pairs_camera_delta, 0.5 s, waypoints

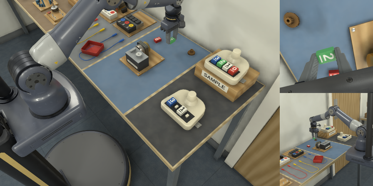R 159 -271 1109, 7 61 79, -77 53 -35, 35. Base. Camera 790, -6 -62 -78

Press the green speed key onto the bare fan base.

position x=-4 y=+23 z=-73 rotation rx=-2.9 ry=-22.5 rz=-28.4 grip=-35
